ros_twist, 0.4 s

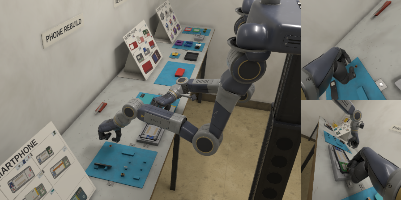R 427 -74 35, 26 51 -82, 38 73 57, 0, tips 21 44 80, 18 48 125, 6 43 74, -10 41 66, -22 39 60. L 571 154 35, 3 -1 -100, -99 12 -3, 6, tips 17 -32 106, 18 -62 108, 6 -44 75, -10 -40 67, -21 -39 59. Base. Camera 120 1131 849, 24 -84 -49, -96 -28 2

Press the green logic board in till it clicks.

right_twist: {linear: {x: -0.001, y: 0.001, z: -0.026}, angular: {x: 0.00, y: 0.00, z: 0.00}}
right_gripper: {position: 0.000}
right_thumb: {thumb_x: 0.000, thumb_y: 0.000, thumb_z: 0.000}
right_index: {index_x: 0.000, index_y: 0.000, index_z: 0.000}
right_middle: {middle_x: 0.000, middle_y: 0.000, middle_z: 0.000}
right_ring: {ring_x: 0.000, ring_y: 0.000, ring_z: 0.000}
right_little: {little_x: 0.000, little_y: 0.000, little_z: 0.000}
left_twist: {linear: {x: -0.001, y: 0.000, z: 0.001}, angular: {x: 0.00, y: 0.00, z: 0.00}}
left_gripper: {position: 0.006}
left_thumb: {thumb_x: 0.000, thumb_y: 0.000, thumb_z: 0.000}
left_index: {index_x: 0.000, index_y: 0.000, index_z: 0.000}
left_middle: {middle_x: 0.000, middle_y: 0.000, middle_z: 0.000}
left_ring: {ring_x: 0.000, ring_y: 0.000, ring_z: 0.000}
left_little: {little_x: 0.000, little_y: 0.000, little_z: 0.000}
cmd_vel: {linear: {x: 0.000, y: 0.000}, angular: {z: 0.000}}
